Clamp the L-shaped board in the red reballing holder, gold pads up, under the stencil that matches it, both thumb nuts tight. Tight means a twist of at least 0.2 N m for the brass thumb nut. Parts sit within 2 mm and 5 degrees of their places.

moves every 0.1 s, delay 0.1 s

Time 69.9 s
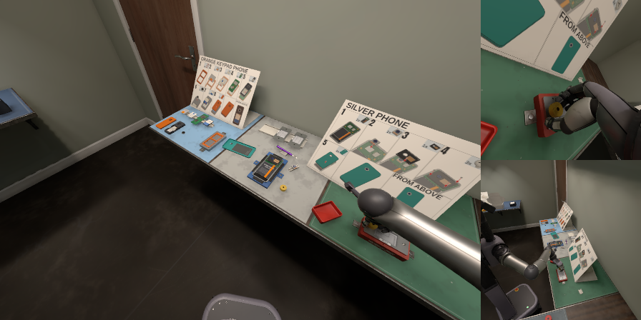C547 R604637306503600501599497512032t513517605i518561605m503562605r490562602e609577234

R499498499501475500500
R499498500500475500500
R500498500500475500500
R500499500500475500500
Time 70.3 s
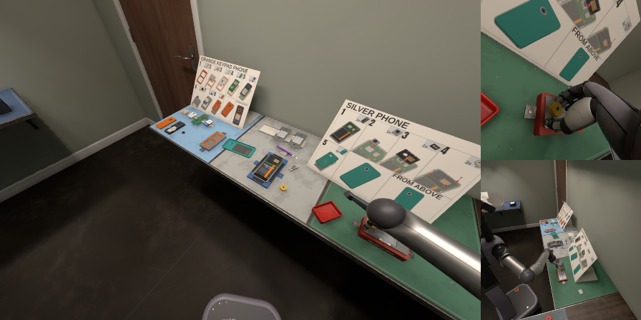C547 R604637306502600502593497538032t513517605i518561605m503562605r490562602e609578226

R500499500500475500500
R499499500500475500500
R499499500500475500500
R499499500500475500500
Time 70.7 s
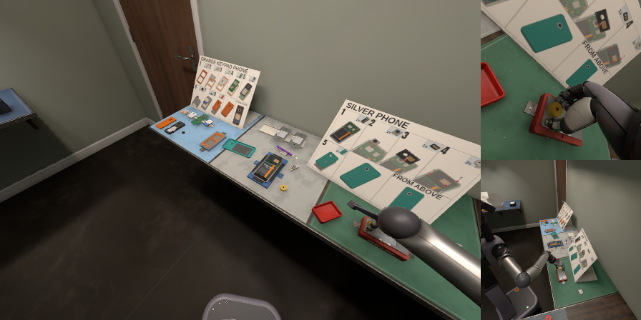C547 R604637306501600502579498561032t513517605i518561605m503562605r490562602e608579219

R500499500500475500500
R500498500500475500500e497498481
R500498500500475500500
R499499500500471500500
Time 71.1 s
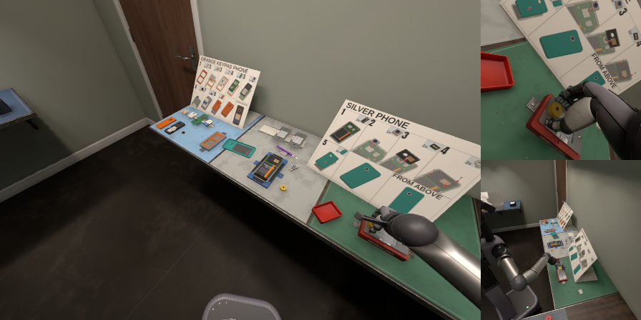C547 R604637306501600502561498579032t513517605i518561605m503562605r490562602e607579213

R499500499500462500500
R500500499500452500500
R501499499500445500500
R501498501500443500500
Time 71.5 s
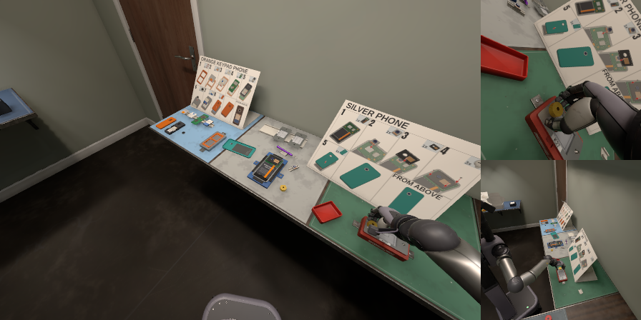C547 R604637306499600501525500597032t513517605i518561605m503562605r490562602e606579209

R501497502501441500500
R500497503501437500500
R500497502502432500500
R499497502502427501500
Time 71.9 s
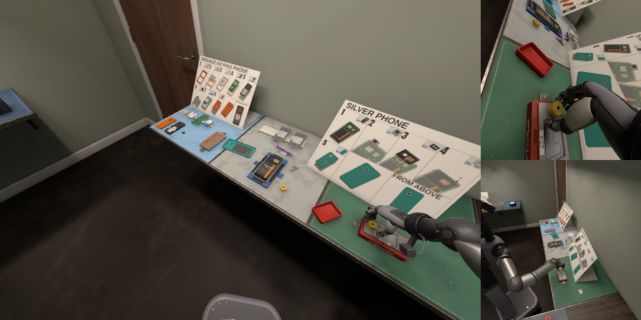C547 R605637306499600499465501594032t513517605i518561605m503562605r490562602e607579215

R498497502502425501500
R497497503501424501500
R497498503501424501500
R498498502501424500500
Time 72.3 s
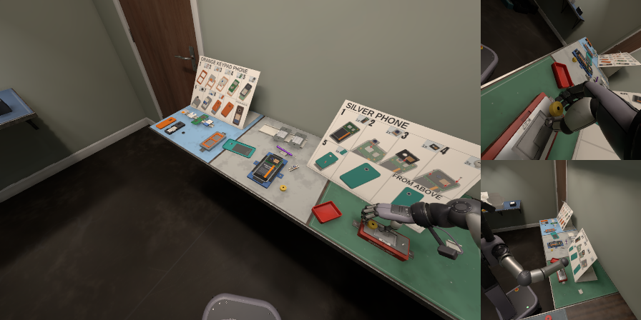C547 R605637306499600499409500542032t513517605i518561605m503562605r490562602e609577232

R498499501501424500500
R498499501500423500500
R498500500500425500500e486499552
R498500500499432500500
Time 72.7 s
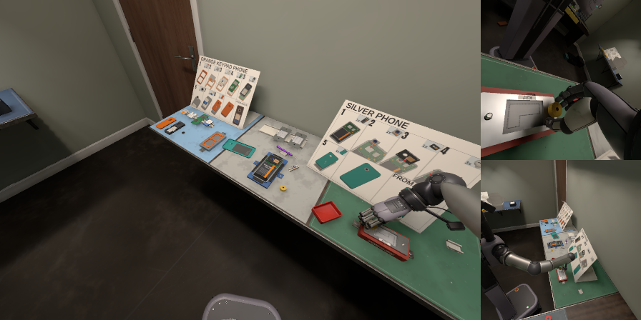C547 R605637306500600501406500465032t513517605i518561605m503562605r490562602e605575251

R498500500499443499500
R499500500499462499500
hold
R499499499500491500500
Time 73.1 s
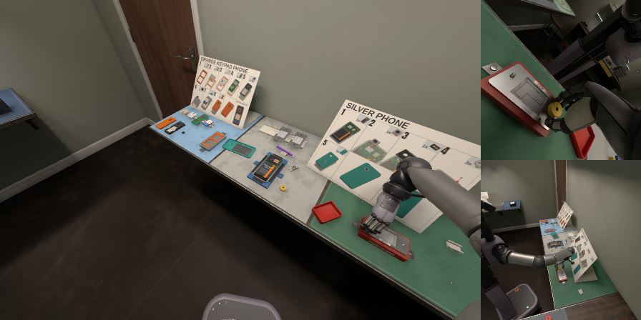C547 R604637306500600500440500420032t513517605i518561605m503562605r490562602e603574258

hold
R499499499
hold
hold
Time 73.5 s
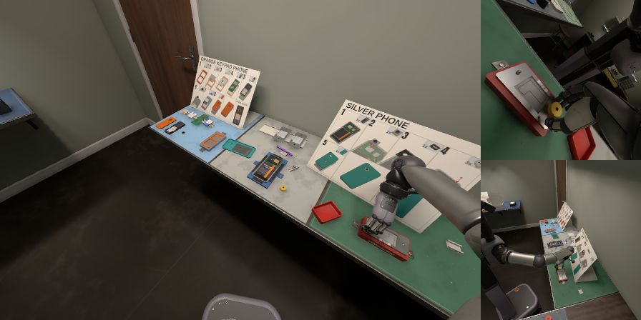C547 R604637306499600500444499417032t513517605i518561605m503562605r490562602e603574258

Rt500506500i499496500m501495500r500495500
hold
Ri500496500m500495500r500495500
Rt500505500i500496500m500495500r500495500
Rt500499500i500496500m500495500r500495500
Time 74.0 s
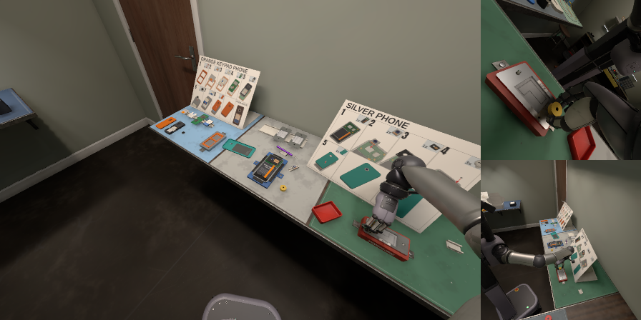C547 R604637306499600500444500417022t513522605i518557605m503557605r490557602e603574258

Rt500499500i500498500m500495500r500495500
Ri500501500r500495500
Rt501509498i500497499m500499499
Rt501516496i500493498m500497498
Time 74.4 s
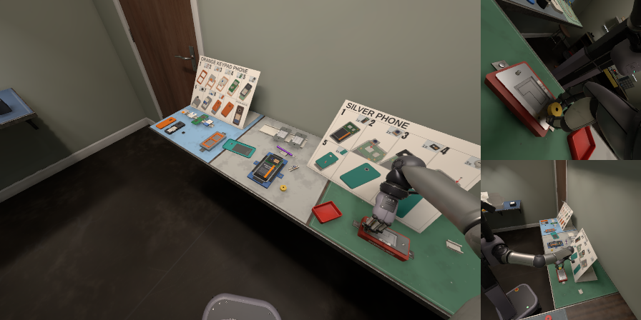C547 R604637306499600500444499417021t513521605i518556605m503554606r490551602e603574258

Rt501512497i500494498
R499499500500503500500t501512497i500493498m500495498
R499499499500516499500
R499499499500531499500t501512496i499493498
